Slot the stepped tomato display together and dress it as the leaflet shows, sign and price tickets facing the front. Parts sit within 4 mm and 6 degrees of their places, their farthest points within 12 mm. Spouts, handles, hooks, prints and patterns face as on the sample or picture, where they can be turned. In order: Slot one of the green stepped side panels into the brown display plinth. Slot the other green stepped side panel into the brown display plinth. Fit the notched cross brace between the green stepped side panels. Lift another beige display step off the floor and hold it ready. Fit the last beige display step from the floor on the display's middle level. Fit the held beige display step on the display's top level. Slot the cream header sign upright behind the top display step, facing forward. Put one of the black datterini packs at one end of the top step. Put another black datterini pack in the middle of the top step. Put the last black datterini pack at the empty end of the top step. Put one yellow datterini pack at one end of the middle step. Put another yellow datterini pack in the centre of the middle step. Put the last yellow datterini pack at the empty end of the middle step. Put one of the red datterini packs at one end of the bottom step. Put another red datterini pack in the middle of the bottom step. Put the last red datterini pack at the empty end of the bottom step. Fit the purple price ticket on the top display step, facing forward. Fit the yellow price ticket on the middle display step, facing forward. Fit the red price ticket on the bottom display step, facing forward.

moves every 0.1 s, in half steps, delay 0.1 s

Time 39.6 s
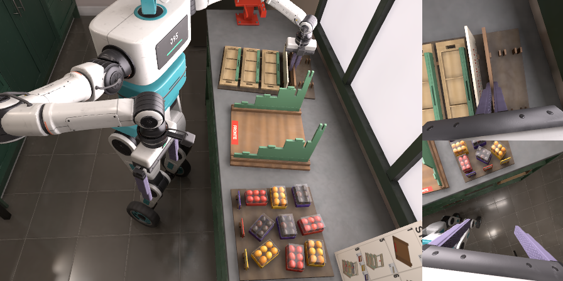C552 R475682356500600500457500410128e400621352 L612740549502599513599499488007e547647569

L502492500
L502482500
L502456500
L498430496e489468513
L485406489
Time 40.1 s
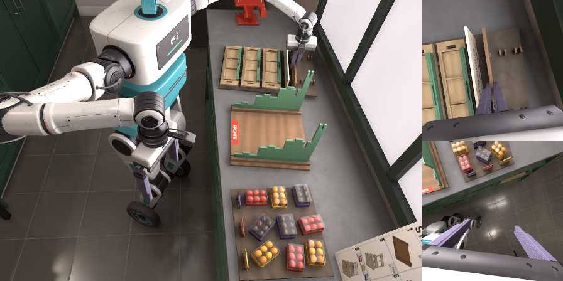C552 R475682356500600500457500410128e400620352 L613733549508599513599494488008e544643573

L471396482501498508500
L456402468501498508500
L441412457
L432420448501498508500
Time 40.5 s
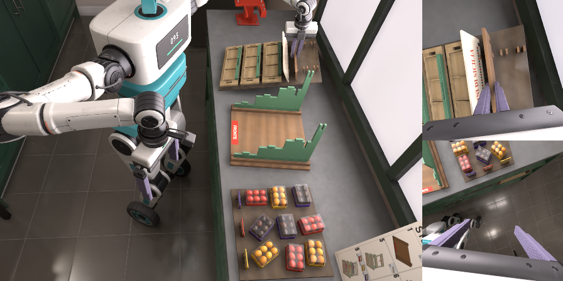C552 R475682356500600500457500410128e400620352 L606713542510599513599491488014e539638579

L429426440501498508500
L427432436501498508500
L429438432500498506500
L432450426e512474481
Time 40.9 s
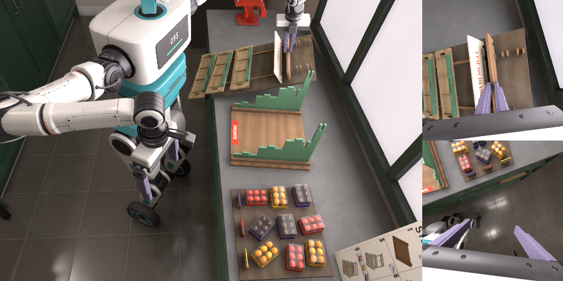C552 R475682356500600500457500410128e400620352 L591698528513598513599489489000e538634580

L436476425500498502500e519470469
L455494438
L480500470
hold
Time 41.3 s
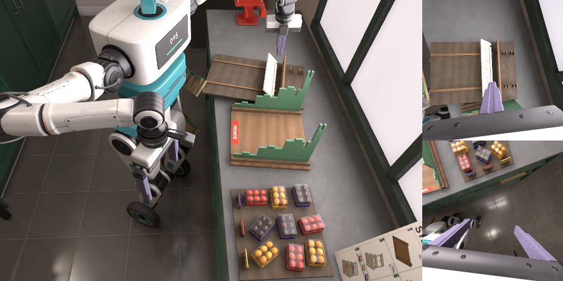C552 R475682356500600500457500410128e400620352 L581694516513598513599489490000e541630575

hold
L500500500500500500500
hold
hold
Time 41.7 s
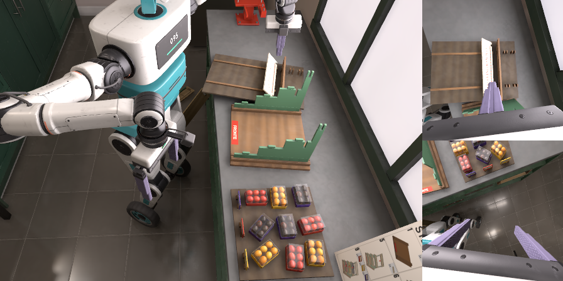C552 R475682356500600500457500410128e400620352 L581694516512598513599489490000e541630575

hold
hold
hold
hold
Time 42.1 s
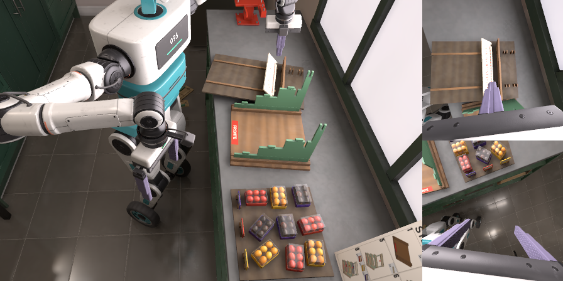C552 R475682356500600500457500410128e400620352 L581694516512598513599489490000e541630575

hold
hold
hold
hold
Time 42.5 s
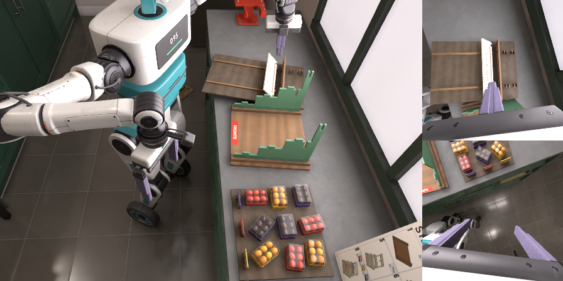C552 R475682356500600500457500410128e400620352 L581694516512598513599489490000e541630575

hold
hold
hold
E504505
E521526
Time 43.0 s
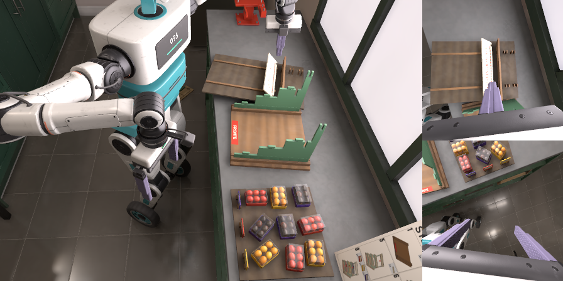C552 R475682356500600500457500410128e400620352 L581694516512598513599489490000e541630575

E544556
E563580
E568587
E556572
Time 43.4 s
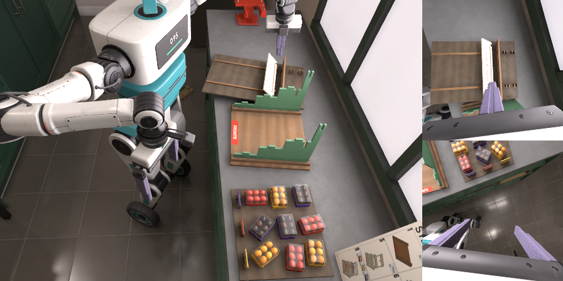C552 R475682356500600500457500410128e400620352 L581694516512598513599489490000e541630575

E534543
hold
hold
hold
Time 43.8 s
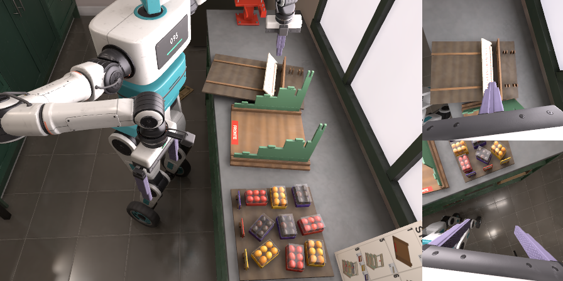C552 R475682356500600500457500410128e400620352 L581694516512598513599489490000e541630575

hold
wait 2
E496495
E480474
E456445
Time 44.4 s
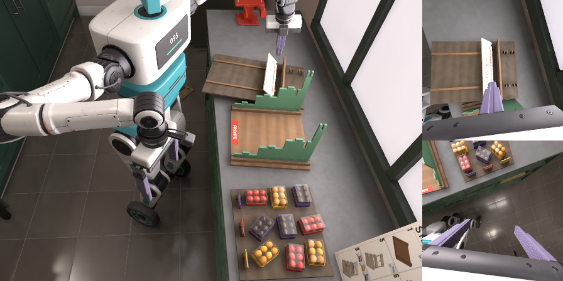C552 R475682356500600500457500410128e400620352 L581694516512598513599489490000e541630575

E437420
E431413
E443428
hold
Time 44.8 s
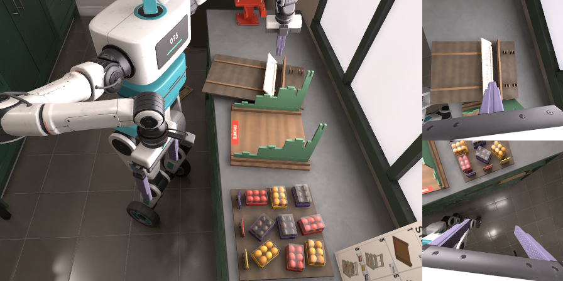C552 R475682356500600500457500410128e400620352 L581694516512598513599489490000e541630575

hold
hold
hold
hold
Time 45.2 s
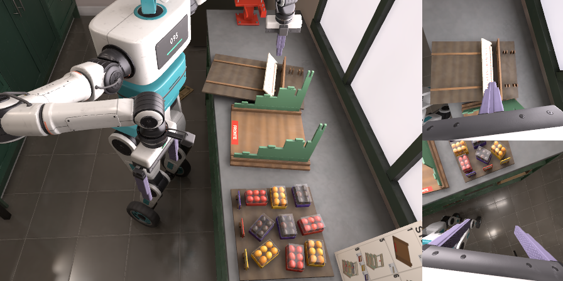C552 R475682356500600500457500410128e400620352 L581694516512598513599489490000e541630575

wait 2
L494506500500508500524
L484512497500520500500
L472522494498536502500
L462534493498550506500
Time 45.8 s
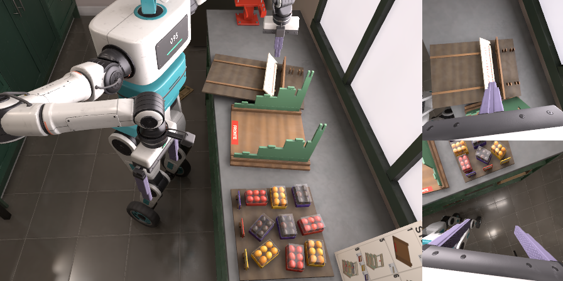C552 R475682356500600500457500410128e400620352 L578697515514598511596490475000e539632577

L456542492498562506500
L457546490496568506500
L461548491495570508500
L465550491497572508500
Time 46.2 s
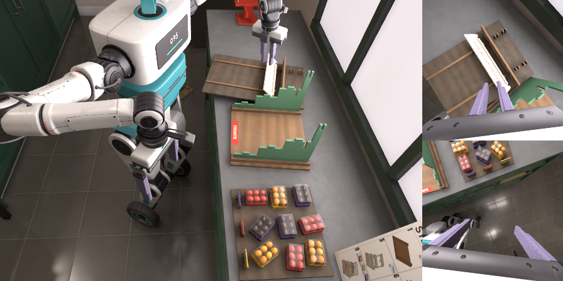C552 R475682356500600500457500410128e400620352 L569707513512599502572492432024e535638583

L469552489498572506500e489514511
L475552490498572506500e491512511
L483552493496572506500e493514507
L486554495495570508500e498512504
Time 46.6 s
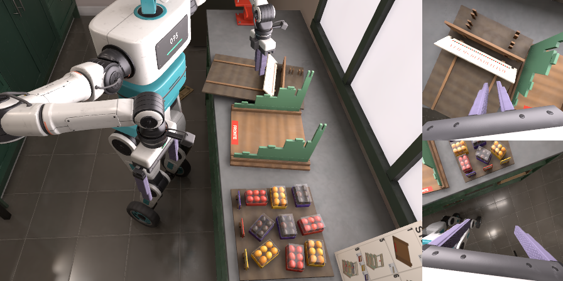C552 R475682356500600500457500410128e400620352 L563719511506600494526493404024e533641585

L492550497498564506500
L496542496498556504500
L500528496498542504500
L500518498500526502500
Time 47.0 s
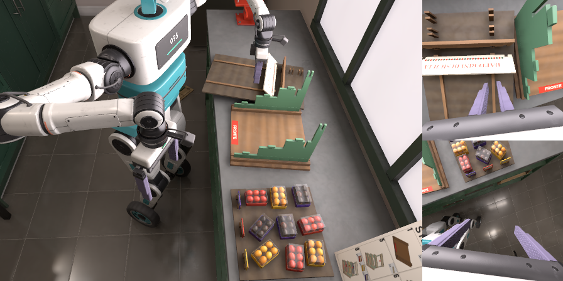C552 R475682356500600500457500410128e400620352 L562728511499600491484491402024e535643584

L500508500500512500500
hold
hold
hold
hold
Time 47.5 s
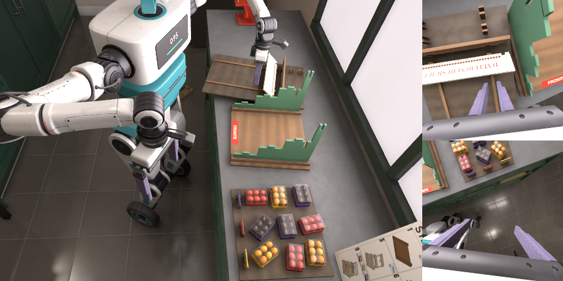C552 R475682356500600500457500410128e400620352 L562729511499600491479491403024e535643584

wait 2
L500508498
L498518496
L498530496
L498536496
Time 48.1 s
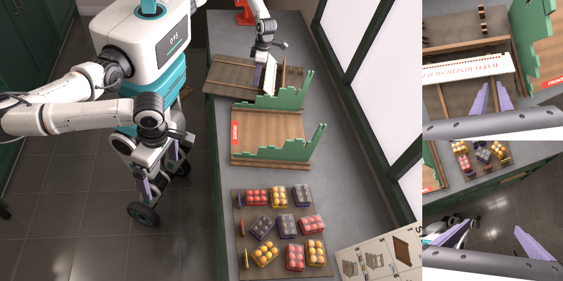C552 R475682356500600500457500410128e400620352 L562732510499600491479491403024e536644583

L498536496
L498530498
L500518498
L500510498
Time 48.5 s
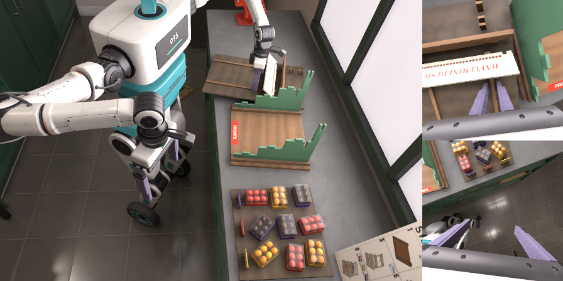C552 R475682356500600500457500410128e400620352 L561739509498600491479491403024e538645581

hold
hold
L500500500500500500476
hold
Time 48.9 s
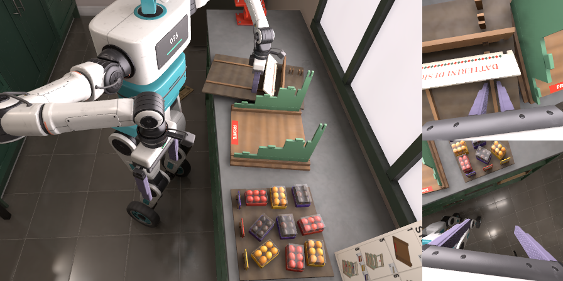C552 R475682356500600500457500410128e400620352 L561740509499600491479491403024e538645581

hold
hold
hold
hold
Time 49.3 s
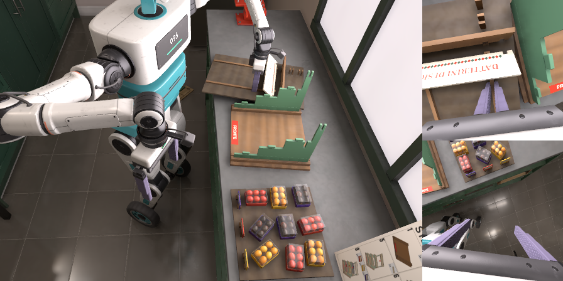C552 R475682356500600500457500410128e400620352 L561740509499600491479491403011e538645581

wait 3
L500498500
L500496502498500500500
hold
L502494506
